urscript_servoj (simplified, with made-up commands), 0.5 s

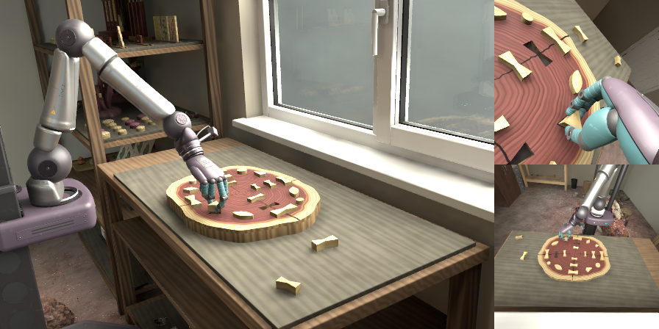R joints 15 20 -20 115 -47 25 82, 418 -299 71, -1 -1 -100, 28 -96 1, 15, tips 14 29 124, 25 56 126, 6 61 125, -10 43 55, -22 42 50. Torso joints 517. Base. Camera -97 -1412 582, 46 83 -31, 86 -50 -6
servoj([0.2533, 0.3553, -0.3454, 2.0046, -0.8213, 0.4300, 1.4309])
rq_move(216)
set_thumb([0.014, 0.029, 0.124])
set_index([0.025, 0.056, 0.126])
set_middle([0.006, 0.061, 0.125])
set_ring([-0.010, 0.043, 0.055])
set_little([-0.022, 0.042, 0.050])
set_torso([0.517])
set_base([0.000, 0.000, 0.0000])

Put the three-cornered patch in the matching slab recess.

servoj([0.2463, 0.3878, -0.3582, 2.0076, -0.8390, 0.4018, 1.4502])
rq_move(254)
set_thumb([0.017, 0.043, 0.120])
set_index([0.022, 0.047, 0.122])
set_middle([0.006, 0.054, 0.122])
set_ring([-0.010, 0.044, 0.055])
